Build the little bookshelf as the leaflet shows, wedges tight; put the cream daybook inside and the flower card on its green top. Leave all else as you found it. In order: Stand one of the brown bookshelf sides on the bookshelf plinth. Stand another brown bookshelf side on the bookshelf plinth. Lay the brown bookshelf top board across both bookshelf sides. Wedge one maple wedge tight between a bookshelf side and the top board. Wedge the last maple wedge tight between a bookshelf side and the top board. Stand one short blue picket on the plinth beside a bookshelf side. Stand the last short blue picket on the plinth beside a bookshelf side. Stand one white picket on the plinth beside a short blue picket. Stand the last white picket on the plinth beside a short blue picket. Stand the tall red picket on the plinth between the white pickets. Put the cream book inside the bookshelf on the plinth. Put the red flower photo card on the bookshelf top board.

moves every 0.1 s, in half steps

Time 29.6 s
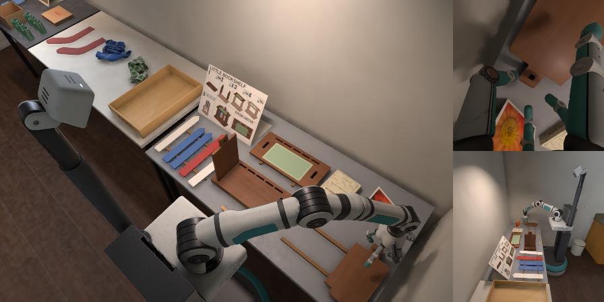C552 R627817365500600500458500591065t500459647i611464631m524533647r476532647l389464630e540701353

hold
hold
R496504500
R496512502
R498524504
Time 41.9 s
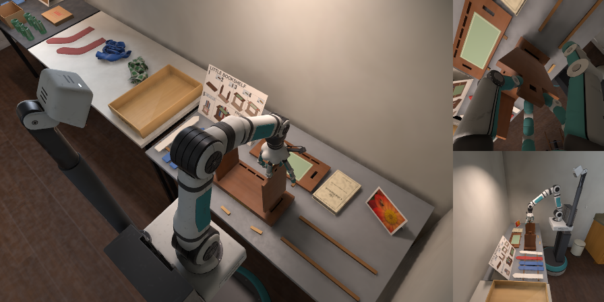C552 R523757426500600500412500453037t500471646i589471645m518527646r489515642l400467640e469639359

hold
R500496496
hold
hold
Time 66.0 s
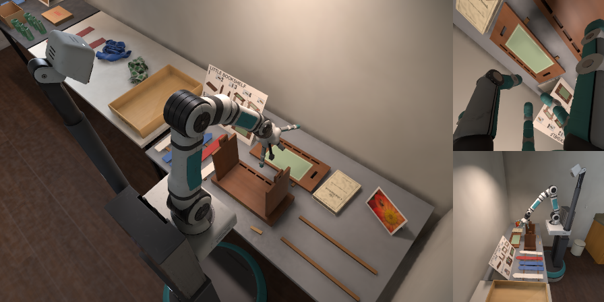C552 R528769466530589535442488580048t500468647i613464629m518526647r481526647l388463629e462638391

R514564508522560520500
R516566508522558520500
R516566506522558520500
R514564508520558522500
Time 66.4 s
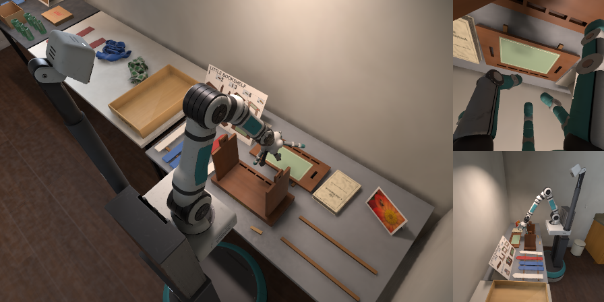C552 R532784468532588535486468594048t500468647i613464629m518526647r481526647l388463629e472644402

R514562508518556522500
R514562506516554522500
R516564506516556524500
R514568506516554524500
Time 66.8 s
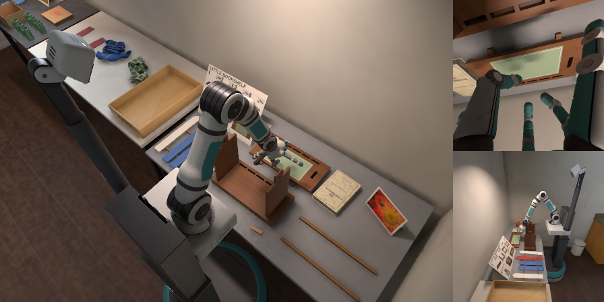C552 R535799470530590532532459585048t500468647i613464629m518526647r481526647l388463629e482652412

R512568506514548522500
R510560504512540518500
R508554502508532514500
R506544500506522508500
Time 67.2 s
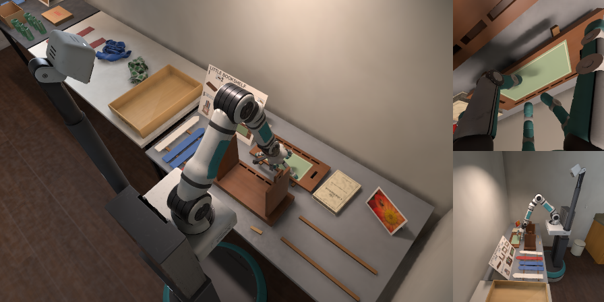C552 R537812472528591530559459569048t500468647i613464629m518526647r481526647l388463629e490661421

R504534500504512504500
R502522498
R500512496500502500500
R500504498
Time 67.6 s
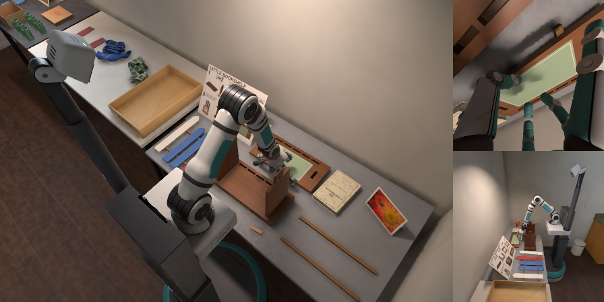C552 R538817472528591530563459566048t500468647i613464629m518526647r481526647l388463629e493666423

hold
hold
R498506498
R498518498
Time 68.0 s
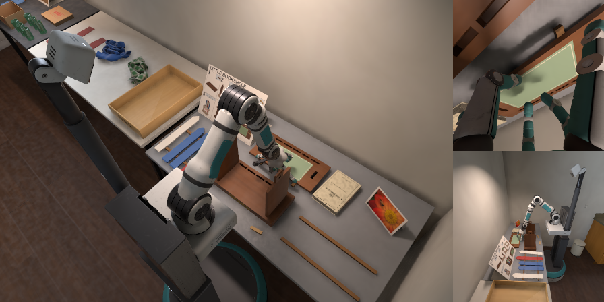C552 R537818472528591530563459566048t500468647i613464629m518526647r481526647l388463629e493666424

R498532500
R498542500
R498540500504500498500
R500530500508500494500
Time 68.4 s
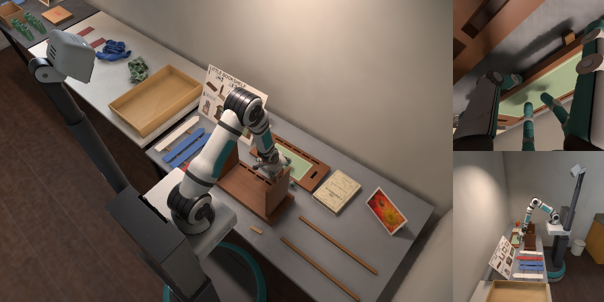C552 R537827473529590531562457566048t500468647i613464629m518526647r481526647l388463629e496673428

R502518500514498486500
R504508502518500482500
R508502508520500482500
R516500514518500484500
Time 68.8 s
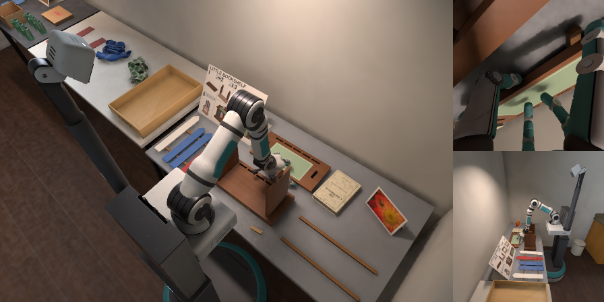C552 R539829474539582542556442559049t500467647i613464629m518526647r481526647l388463629e498678430

R526500523512500488500
R531498531508500492500
R533498535506500494500t500503499
R535496535506500494500
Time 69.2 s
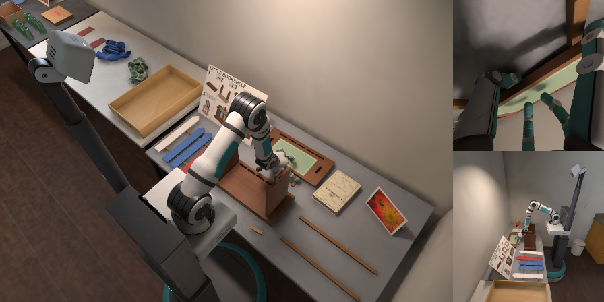C552 R545829481544577547553436556049t500466647i613464629m518526647r481526647l388463629e500682432

R533496535t500504499
R531496533504500496500t500504499
R525498527504500496500t500501500
R522498522l500501500
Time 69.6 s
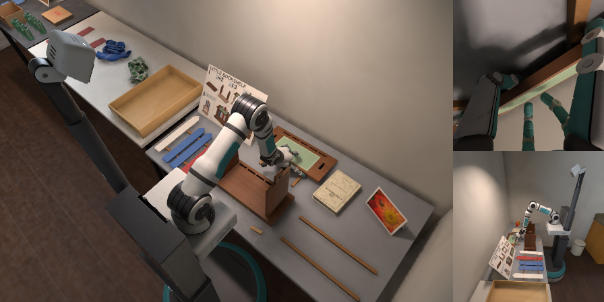C552 R552829488546574549551433554048t500468647i613463628m518526647r481526647l387462629e501685433

R518496516502500498500
R514494510502500498500t500501500i499501501
R510496508502500498500l500502500
R510496508502500498500t500502499l500502501
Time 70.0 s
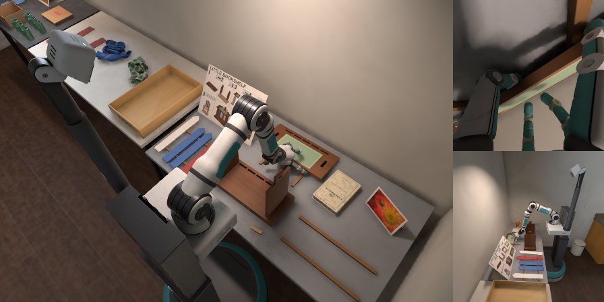C552 R555829491547573550550432553049t500466648i613463629m518526647r481526647l387463629e502687434

R510496510504500498500l501502501
R510492508504500498500t500504498
R506486504504500496500l501501501
R504478502506500494500l501500502
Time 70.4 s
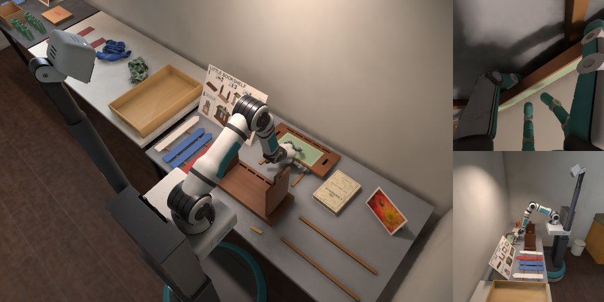C552 R556827493549570552548429551049t500466647i613464629m518526647r481526647l387464629e502687434

R502472500508500492500t500505498l502500502
R502464500508500492500l501500501
R504456502508500492500l502500502
R508448506508500492500t500505498l503501503
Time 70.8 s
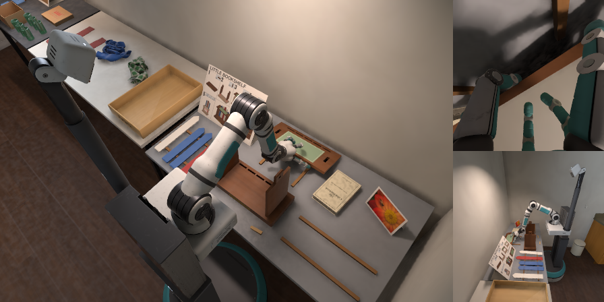C552 R557819494553564556544423547049t500467647i613464629m518526647r481526647l389464631e501684433

R516442514l502501502
R522438520500500502500l501500501
R527438527492500508500t500505499l499500499
R531444531486498514500l496499496
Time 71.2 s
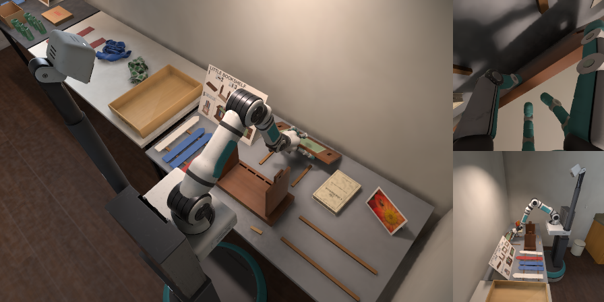C552 R562806499551567554546426549048t500468646i613464629m518526647r481526647l391465632e498676429

R535450535482498518500
R535458537478500522500
R535464539478500524500
R535472537476500522500
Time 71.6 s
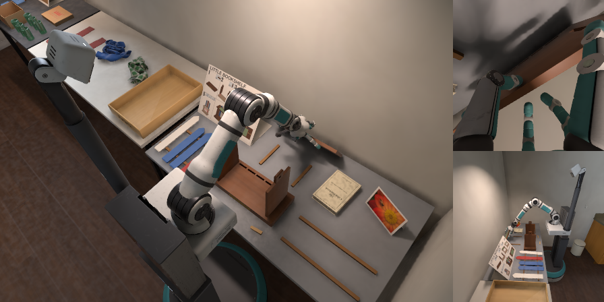C552 R570798507539582542556443560047t500470646i613464629m518526647r481526647l390465632e497673428

R535480535476500522500t500502499
R533484535476500522500
R533492533478500522500t500501500
R531500531478500520500t500500499
